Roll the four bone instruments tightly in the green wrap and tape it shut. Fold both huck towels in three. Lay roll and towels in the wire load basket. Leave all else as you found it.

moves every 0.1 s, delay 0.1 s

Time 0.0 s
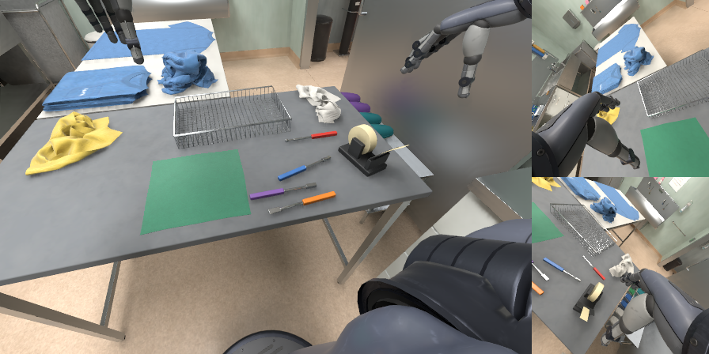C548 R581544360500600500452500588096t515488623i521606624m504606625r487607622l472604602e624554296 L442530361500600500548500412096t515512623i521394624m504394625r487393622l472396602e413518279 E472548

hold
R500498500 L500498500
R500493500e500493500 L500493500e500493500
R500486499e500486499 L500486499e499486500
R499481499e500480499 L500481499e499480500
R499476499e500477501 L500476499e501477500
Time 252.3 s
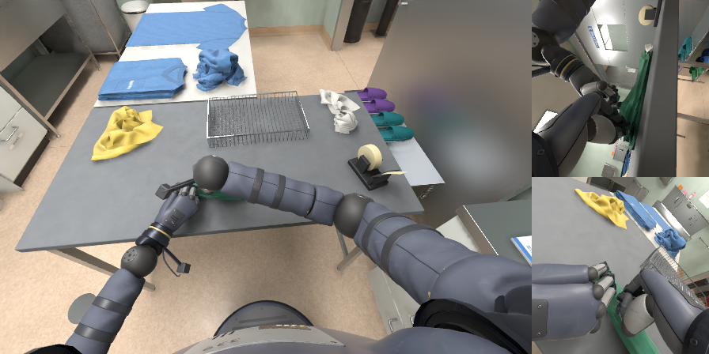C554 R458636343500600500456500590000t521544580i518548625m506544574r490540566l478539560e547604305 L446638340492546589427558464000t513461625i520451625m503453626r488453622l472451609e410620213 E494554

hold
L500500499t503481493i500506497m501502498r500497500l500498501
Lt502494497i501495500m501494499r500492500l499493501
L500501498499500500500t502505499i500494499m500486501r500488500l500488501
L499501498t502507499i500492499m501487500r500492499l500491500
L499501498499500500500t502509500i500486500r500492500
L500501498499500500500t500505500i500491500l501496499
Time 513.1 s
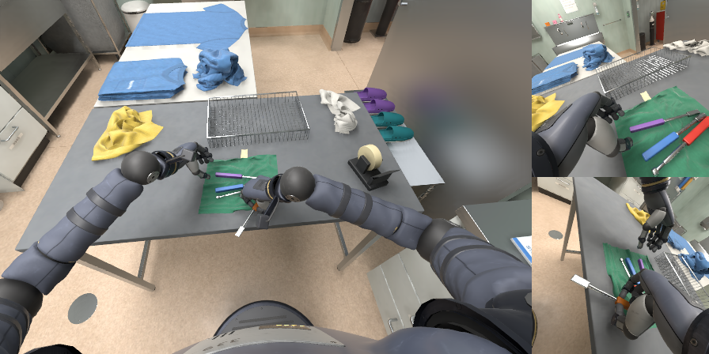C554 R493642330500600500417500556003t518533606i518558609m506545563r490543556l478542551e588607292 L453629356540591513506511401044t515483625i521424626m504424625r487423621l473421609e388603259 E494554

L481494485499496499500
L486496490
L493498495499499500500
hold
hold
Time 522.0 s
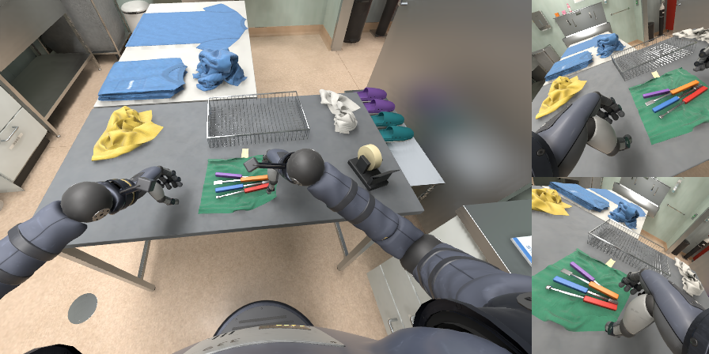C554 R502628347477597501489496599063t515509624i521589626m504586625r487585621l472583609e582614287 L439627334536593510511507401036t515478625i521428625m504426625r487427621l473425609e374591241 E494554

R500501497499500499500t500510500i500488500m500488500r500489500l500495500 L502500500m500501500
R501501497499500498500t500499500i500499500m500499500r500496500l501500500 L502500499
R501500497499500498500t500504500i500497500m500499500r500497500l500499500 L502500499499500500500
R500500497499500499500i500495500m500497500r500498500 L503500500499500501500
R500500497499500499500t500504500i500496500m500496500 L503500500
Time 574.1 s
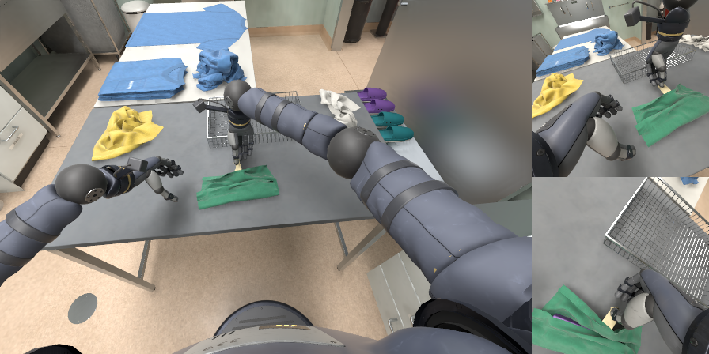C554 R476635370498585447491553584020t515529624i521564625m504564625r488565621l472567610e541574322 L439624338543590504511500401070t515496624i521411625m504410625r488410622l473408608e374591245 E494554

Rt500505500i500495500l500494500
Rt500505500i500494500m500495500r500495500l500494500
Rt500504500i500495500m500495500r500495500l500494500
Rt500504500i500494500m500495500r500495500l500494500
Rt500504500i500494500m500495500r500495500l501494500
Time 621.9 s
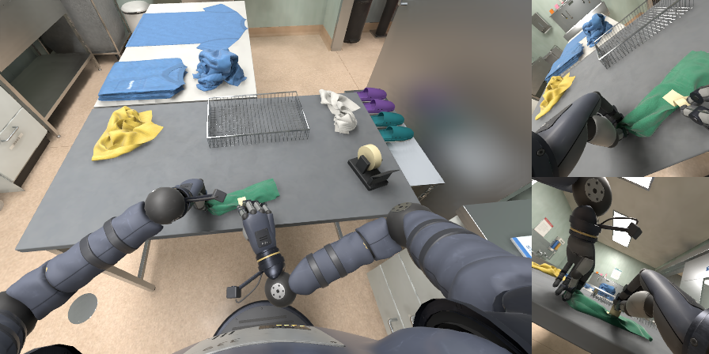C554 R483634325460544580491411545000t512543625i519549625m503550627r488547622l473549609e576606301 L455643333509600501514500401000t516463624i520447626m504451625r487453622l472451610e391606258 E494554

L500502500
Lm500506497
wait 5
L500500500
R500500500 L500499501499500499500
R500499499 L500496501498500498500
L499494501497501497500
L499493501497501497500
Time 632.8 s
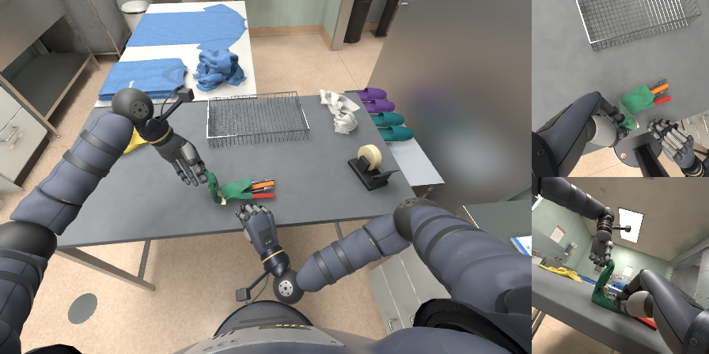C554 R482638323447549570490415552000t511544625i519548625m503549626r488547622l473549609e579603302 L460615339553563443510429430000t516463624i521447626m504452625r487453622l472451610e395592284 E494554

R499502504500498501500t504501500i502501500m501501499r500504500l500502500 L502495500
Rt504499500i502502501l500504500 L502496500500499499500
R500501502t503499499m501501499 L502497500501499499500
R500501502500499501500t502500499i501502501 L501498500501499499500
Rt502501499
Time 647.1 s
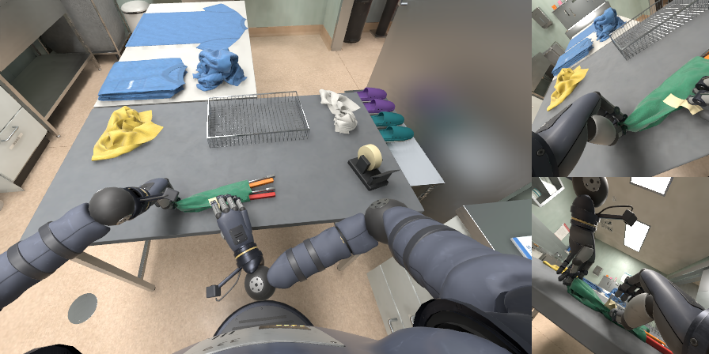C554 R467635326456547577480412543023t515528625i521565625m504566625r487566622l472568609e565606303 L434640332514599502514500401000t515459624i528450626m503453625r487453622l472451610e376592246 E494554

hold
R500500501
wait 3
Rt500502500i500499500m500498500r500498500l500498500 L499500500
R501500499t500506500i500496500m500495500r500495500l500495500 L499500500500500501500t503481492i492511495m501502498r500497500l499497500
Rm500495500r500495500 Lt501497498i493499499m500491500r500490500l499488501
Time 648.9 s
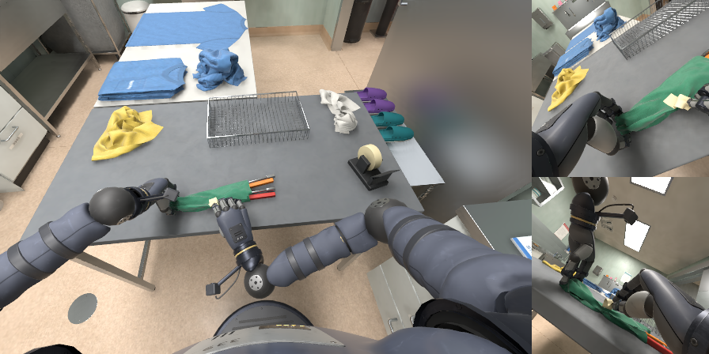C554 R467636327456547577480412543000t515542626i521552626m504549627r487547622l472550609e565606303 L434640332513599502514500401031t515476624i521430625m504430625r488430621l472428610e376592246 E494554

Rt501513496i499493498m501496498
Rt502520493i499490496m501494497
Rt503524490i498486495m501492496l500499500
hold
hold
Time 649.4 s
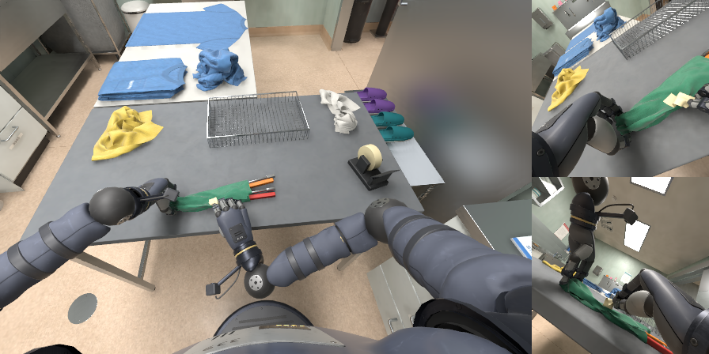C554 R467636327456547577480412543000t513545625i520552626m504548626r487547622l472549609e565606303 L434640332513599502514500401030t515476624i521430625m504430625r488430621l472428610e376592246 E494554

hold
Rm501493496
Ri501487495 L498495500500500499500
L496486500501500497500
L492479500501501493500
L489478501501502489500
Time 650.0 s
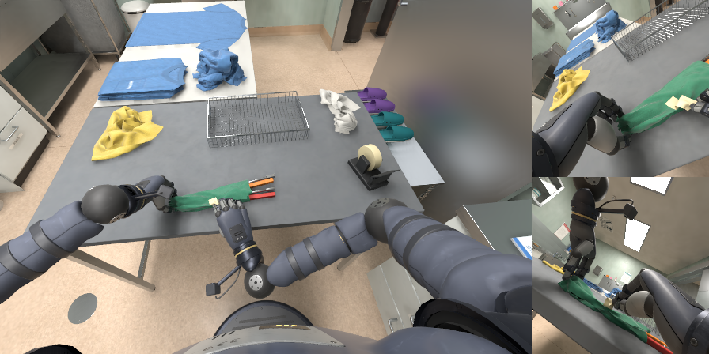C554 R467636327456547577480412543000t513545625i522550625m503548626r487547622l472549609e565606303 L432635332518598502514500401030t515476624i521430625m504431625r488430621l472428610e373588245 E494554

Rt504522491 L488479502502502487500
L488481502502502487500
L490485502501501489500
L493489502501501492500
L496493501501501495500
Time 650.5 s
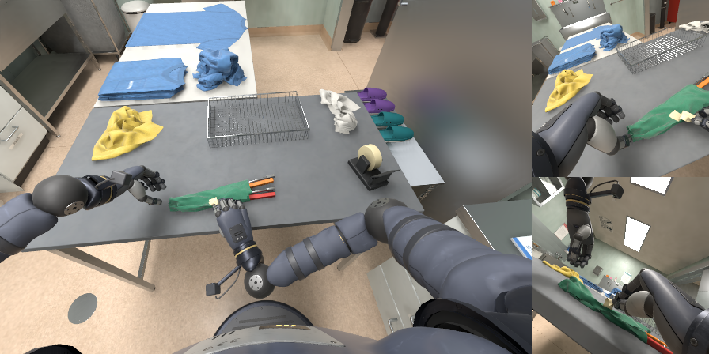C554 R467636327456547577480412543000t513545625i522549625m503548626r487547622l472549609e565606303 L427625333538592504511500401030t515476624i521430625m504431625r488430621l472428610e367576239 E494554

hold
L500499500500500499500
hold
hold
R499496502497501498500
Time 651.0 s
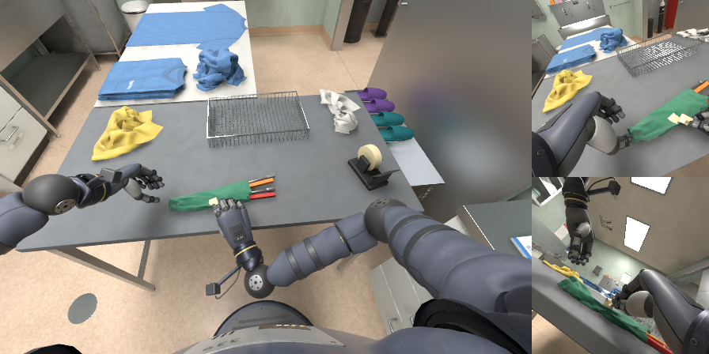C554 R467636327456547577480412543000t513545625i522549625m503548626r487547622l472549609e565606303 L427624333541591504510500401030t515476624i521430625m504431625r488430621l472428610e366575238 E494554

R498492504494502496500
R497487507491503495500e500491508
R497485509488503495500e500489510
R496485510486503495500e499489510
R496486511486502494500
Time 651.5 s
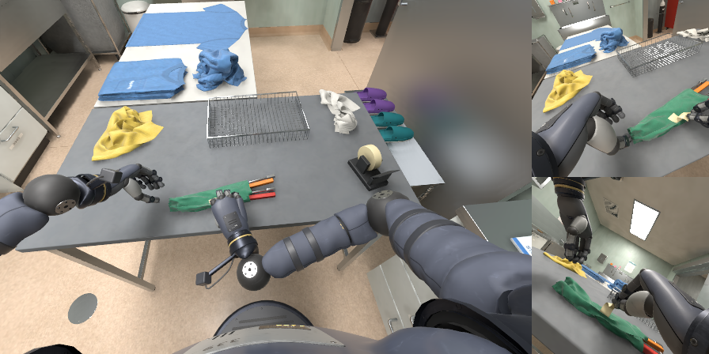C554 R466630330465564568476423559000t513546625i522549625m503548626r487547622l472549609e565602307 L427625333541591504510500401030t515476624i521430625m504431625r488430621l472428610e366575238 E494554

R496486513486502494500 L500500500
R496488515486502494500
R495489515486501495500
R495489516486501495500e495485512
R495490515486501495500e493484513
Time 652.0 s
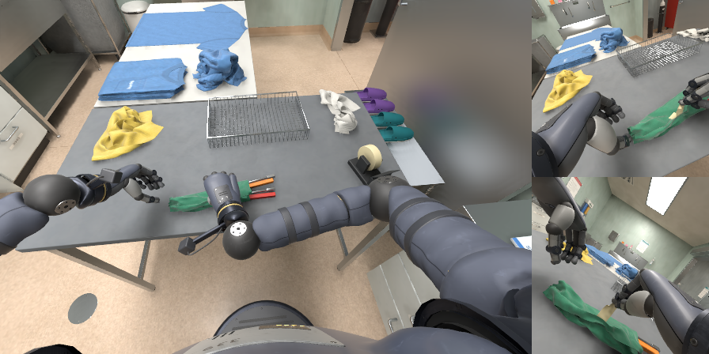C554 R464624337474583549470445578000t513547624i522549625m503548626r487547622l472549609e563595313 L427625333541591504510500401030t515476624i521430625m504431625r488430621l472428610e366575238 E494554

R495490516486501494500
R495492517486501494500
R495493518485502495500
R495495519485502495500
R494496520486501495500
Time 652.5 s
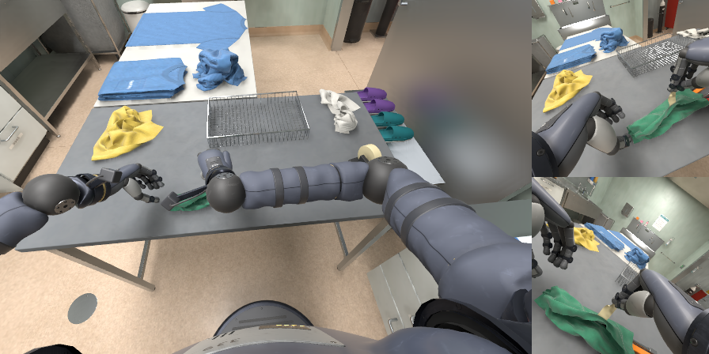C554 R461621346484595525468471590000t513547624i522549625m503548626r487547622l472549609e558588318 L427624333541591504510500401030t515476624i521430625m504431625r488430621l472428610e366575238 E494554

R494497520486501495500e487484508
R494498520486501496500e486484507
R495498519487501496500
R496498516488501496500
R496498513491501497500
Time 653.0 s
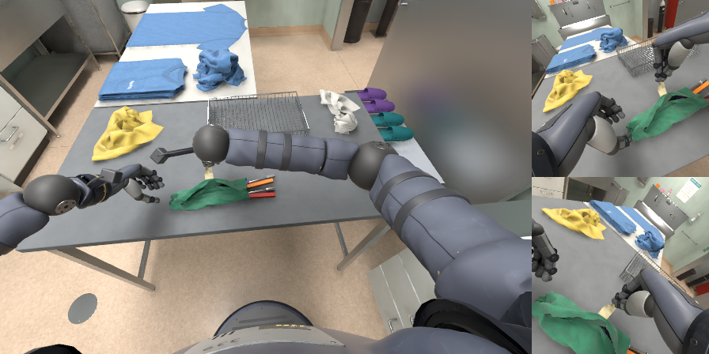C554 R459620355493600501468497595000t513547624i522549625m503548626r487547622l472549609e550581321 L427625333541591504510500401030t515476624i521430625m504431625r488430621l472428610e366575238 E494554

R497499509494501498500
hold
hold
R501500500500500500500
hold
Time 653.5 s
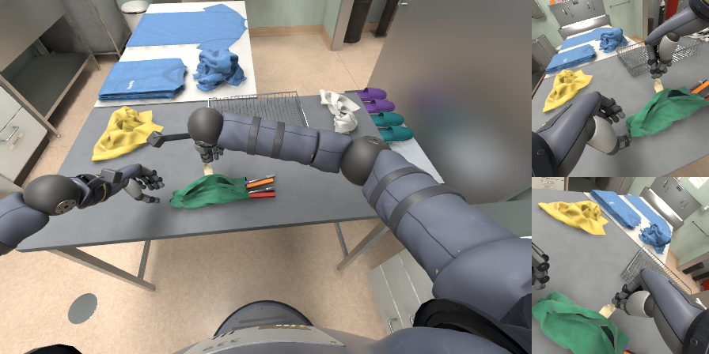C554 R458620357495600495469503595000t513547624i522549625m503548626r487547622l472549609e548579322 L427625333541591504510500401030t515476624i521430625m504431625r488430621l472428610e366575238 E494554

hold
hold
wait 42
R498501504498500500500
R497503509496500499500
R496505513493500498500
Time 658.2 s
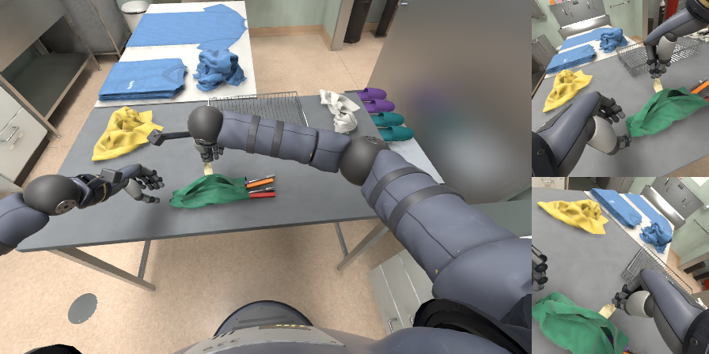C554 R457621359496600492469506595000t513547624i522549625m503548626r487547622l472549609e546579322 L427625333541591504510500401030t515476624i521430625m504431625r488430621l472428610e366575238 E494554

R495507516492500498500
R494508517492500498500e482488502
R494509517492500497500e480481503
R495509517492500497500e477482501
R494511517492500497500e472484497
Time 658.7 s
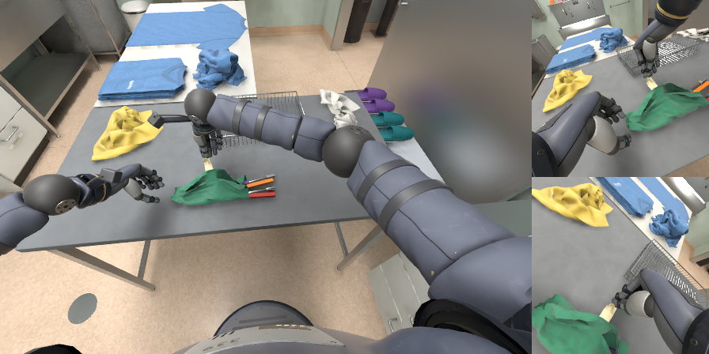C554 R454625368501597476470523593000t513547624i522549625m503548626r487547622l472549609e535572322 L427625333541591504510500401030t515476624i521430625m504431625r488430621l472428610e366575238 E494554

R494514517492500498500e466487494
R494515517492500498500e459488487
R495513514494501498500e454489483
R498507507497501498500
hold
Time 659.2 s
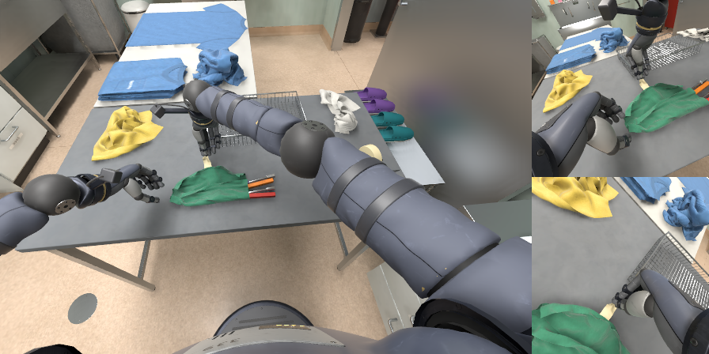C554 R452631374504593464471536589000t513548624i522549625m503548626r487547622l472549609e516566316 L427625333541591504510500401030t515476624i521430625m504431625r488430621l472428610e366575238 E494554

hold
hold
R501501501
hold
hold
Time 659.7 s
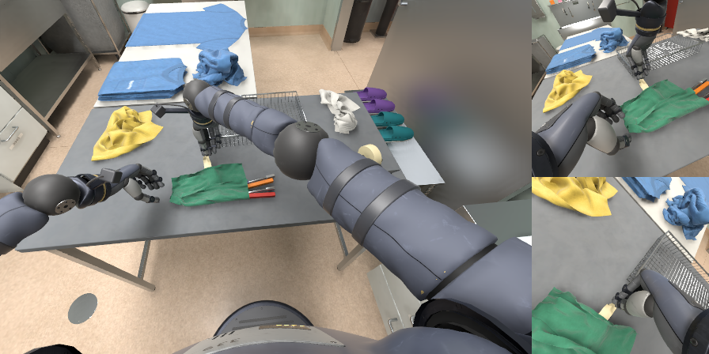C554 R452631374505593464472536589000t513548624i522549625m503547626r487547622l472549609e515566315 L427625333541591504510500401030t515476624i521430625m504431625r488430621l472428610e366575238 E494554

hold
hold
hold
hold
hold
hold
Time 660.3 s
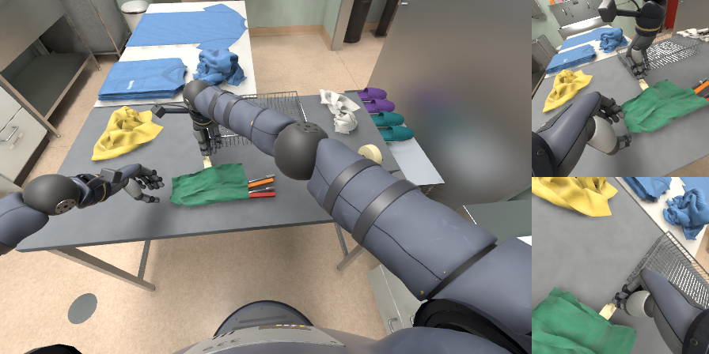C554 R452631374505593464472535589000t513548624i522549625m503547626r487547622l472549609e515566315 L427625333541591504510500401030t515476624i521430625m504431625r488430621l472428610e366575238 E494554

hold
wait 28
L504501502500501502500t500503500i500497500m500497500r500497500l500497500
L509502505499502503500
L514503508499503505500
L517504510499503506500
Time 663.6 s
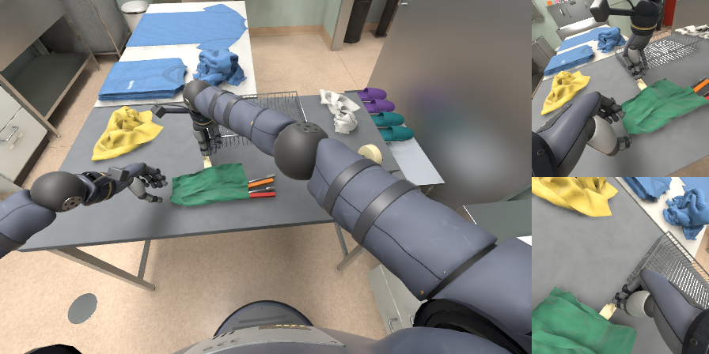C554 R452631374505593464472535589000t513548624i522549625m503547626r487547622l472549609e515566315 L430626335537593502508500400036t515478624i521428625m504428625r488427621l472425610e368580242 E494554

L519504510499504507500
L519504509499504507500
L518504510499504507500
L518504510499504507500
L518505509499504507500
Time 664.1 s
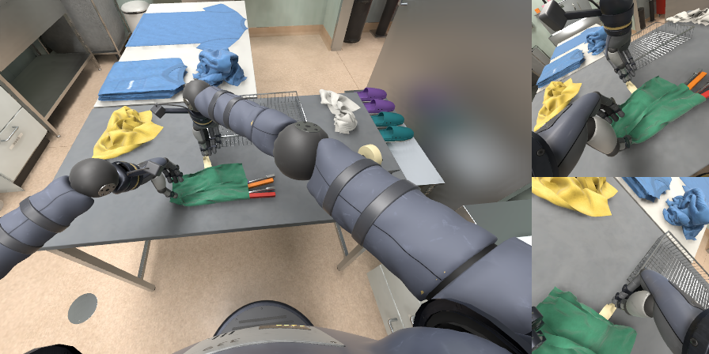C554 R452631374505593464472535589000t513548624i522549625m503547626r487547622l472549609e515566315 L439628340524597498500498400036t515479624i521427625m504428625r488427621l472425610e376590254 E494554

L518506509499504506500e514509522
L516509509499504506500
L515511508499504506500
L513514506499505506500
L512516506500505506500
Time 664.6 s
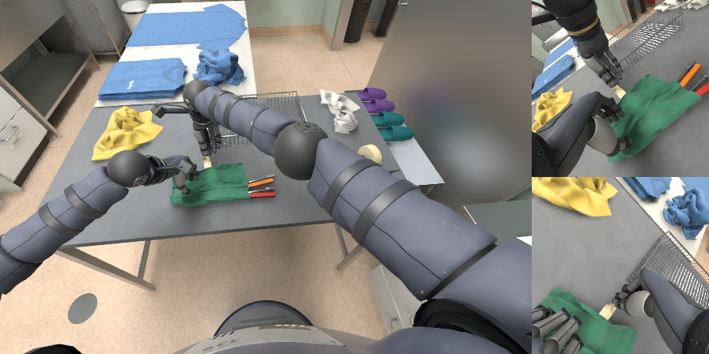C554 R452631374505593464472535589000t513548624i522549625m503547626r487547622l472549609e515566315 L447633344514599495494496400036t515479624i521427625m504428625r488427621l472425610e382594263 E494554

L508517504500503504500
L505516502500501502500
L502514500
L501510499
L500505500
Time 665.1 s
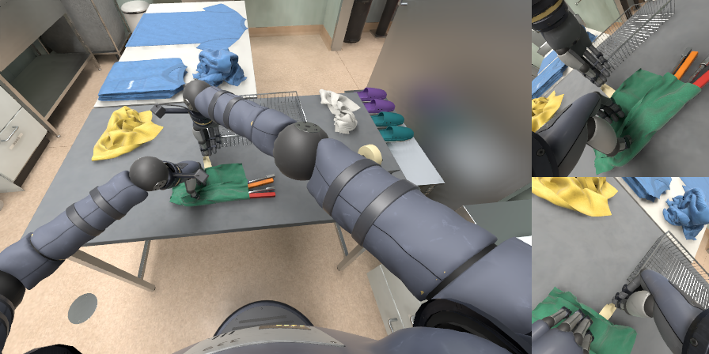C554 R452631374505593464472535589000t513548624i522549625m503547626r487547622l472549609e515566315 L450642345508599494490495401036t515479624i521427625m504428625r488427621l472425610e387598266 E494554

hold
L500500500
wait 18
L500500499500501500500
L500499498
L501499497
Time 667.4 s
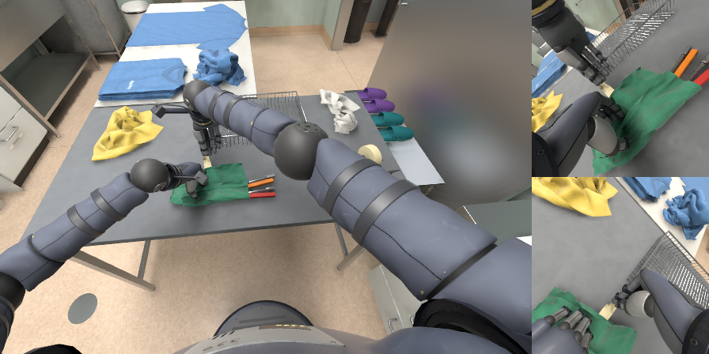C554 R452631374505593464472536589000t513548624i522549625m503547626r487547622l472549609e515566315 L450642345508599494489495401036t515479624i521427625m504428625r488427621l472425610e387598265 E494554

L501500497
L500501497
L500500497
hold
hold
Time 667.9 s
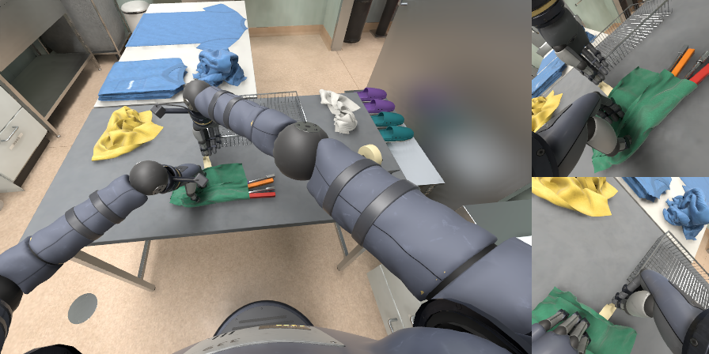C554 R452631374505593464472535589000t513548624i522549625m503547626r487547622l472549609e515566315 L450642344508599494489495401036t515479624i521427625m504428625r488427621l472425610e386598265 E494554

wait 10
L501494498500500501500
L501489496
L501486494502500500500
L501487492505499500500
L501490491507498500500
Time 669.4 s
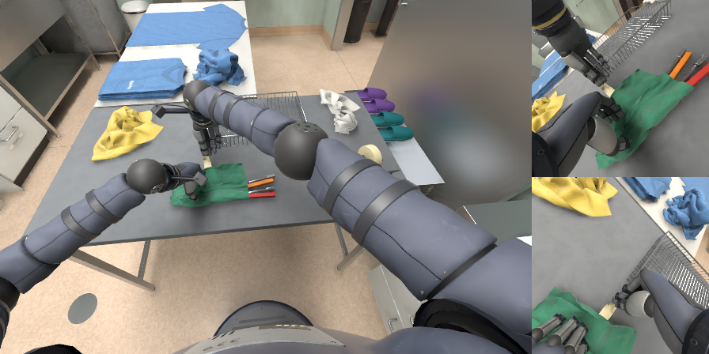C554 R452631374505593464472536589000t513548624i522549625m503547626r487547622l472549609e515566315 L450637342508600496490497401036t515479624i521427625m504428625r488427621l472425610e385597263 E494554

L501492491508498499500
L500493492508499499500
L500494494507499499500
L501495495505499499500
L501497496504499500500
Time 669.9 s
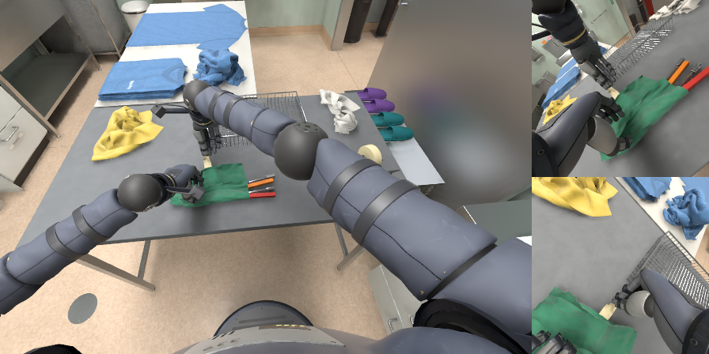C554 R452631374505593464472536589000t513548624i522549625m503547626r487547622l472549609e515566315 L450633339509599510492511401036t515479624i521427625m504428625r488427621l472425610e382598257 E494554

L501499498502500500500
hold
L500500500
hold
hold
hold
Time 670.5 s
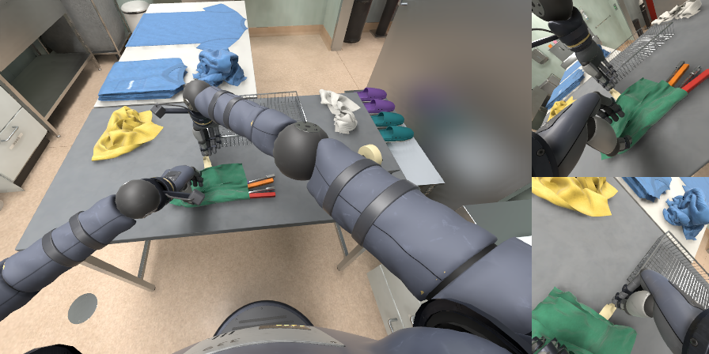C554 R452631374505593464472535589000t513548624i522549625m503547626r487547622l472549609e515566315 L451633338509599513493513401036t515479624i521427625m504428625r488427621l472425610e382598256 E494554

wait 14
L499501504498500500500
L499503509494501500500
L499505514491501501500
L498507516489502501500
L499511514491502501500
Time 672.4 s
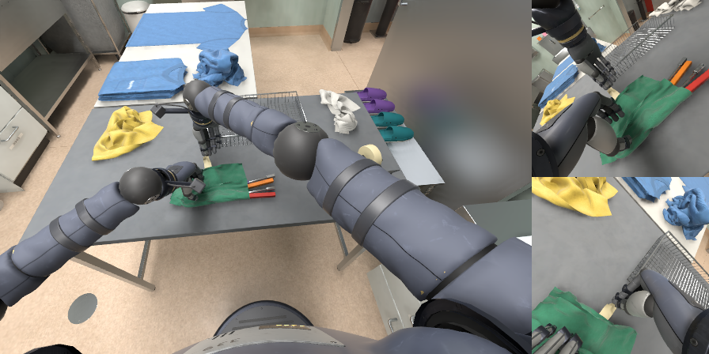C554 R452631374505593464472535589000t513548624i522549625m503547626r487547622l472549609e515566315 L450635343509600500491501400036t515479624i521427625m504428625r488427621l472425610e385597263 E494554

L499514510493501501500e506499513
L500515506
L499513503
L500509500
hold
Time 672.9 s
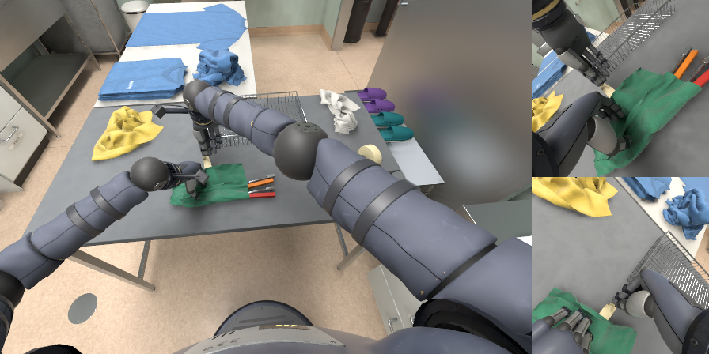C554 R452632374505593464472535589000t513548624i522549625m503547626r487547622l472549609e515566315 L449642345508600494490495401036t515479624i521427625m504428625r488427621l472425610e387598266 E494554

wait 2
L500500500
Lt500495500i500504500m500505500r500504500l500504500
L501500499
L501500498t500495500r500504500l501505500
L501500497t500496500i500504500m500505500r500504500l501505500
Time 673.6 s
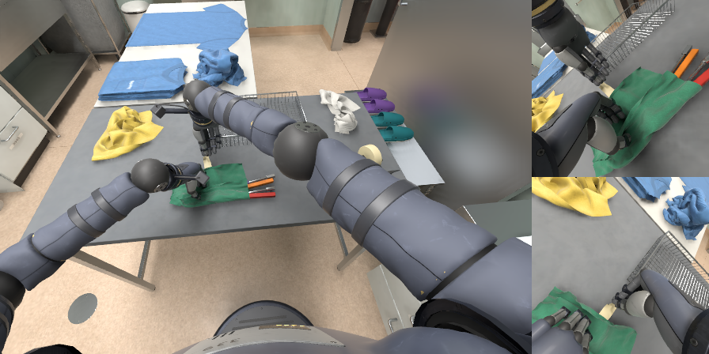C554 R452632374505593464472536589000t513548624i522549625m503547626r487547622l472549609e515566315 L450642345508600494490495401028t515474624i521431625m504432625r488431621l472429610e387598266 E494554

L501500496t500497500m500505500r500504500l500505500
L501500497500500499500t500497500i500504500r500504500l500505500
L500500498t500496500i500504500m500505500r500504500l500505500
Lm500505500r500504500l500506500
Lt500496500i500504500m500505500r500504500l500506500
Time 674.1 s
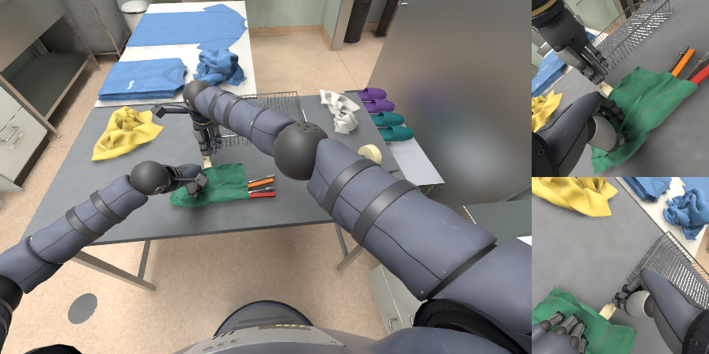C554 R452632374505593464472535589000t513548624i522549625m503547626r487547622l472549609e515566315 L450642344509599494490495401016t515469624i521437625m504439625r488437621l472437610e386598265 E494554

Lt500496500i500504500m500505500r500504500l500506500
Lt500496500i500504500m500505500r500504500l500506500
Lt500496500i500504500m500505500r500504500l500506500
Lt500496500i500504500m500505500r500504500l500506500
Lt500496500i500504500m500505500r500504500l501506499
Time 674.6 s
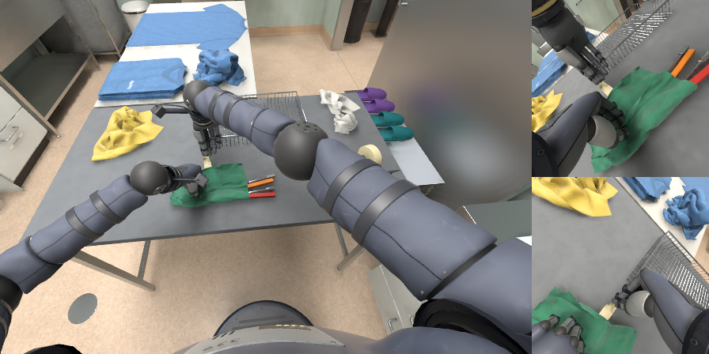C554 R452632374505593464472535589000t513548624i522549625m503547626r487547622l472549609e515566315 L450642344509599494490495401004t515463624i521443625m504447625r488443621l472447610e386598265 E494554

Lt500496500i500504500m500505500r500504500
Lt500496500i500504500m500505500r500504500
Lt500496500i500505500r500504500l500501500
Lt500495500i500505500r500504500
Lt500494499i500506499r500505500
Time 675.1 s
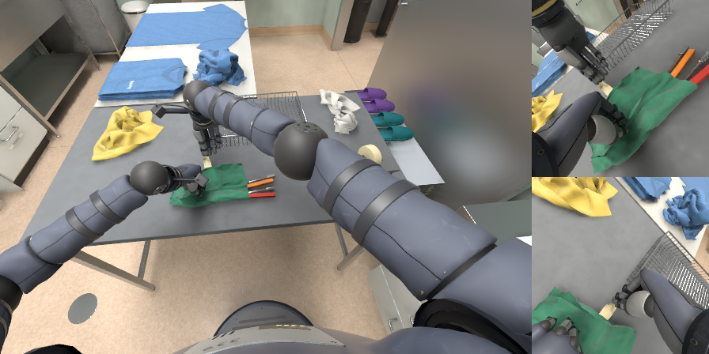C554 R452632374505593464472535589000t513548624i522549625m503547626r487547622l472549609e515566315 L450642344509599494490495401000t515460625i521447626m503452626r488449621l473451609e386598265 E494554

Lt500493499i500506498
Lt500494498m501503499
Lt501486495i499509497m501504498
Lt502479491i498512495m501507496
Lt502477490i498514495
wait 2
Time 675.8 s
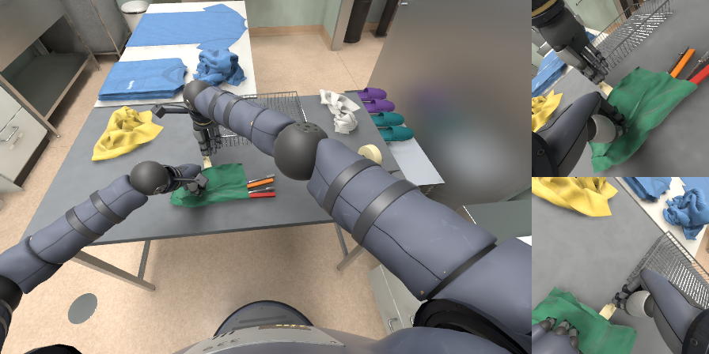C554 R452632374505593464472535589000t513548624i522549625m503547626r487547622l472549609e515566315 L450642344509599494490495401000t515459625i522448626m503453625r488453621l473451609e386598265 E494554

hold
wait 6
L501493498
L502487495500500501500
L503485491502500501500
L503487489506498500500
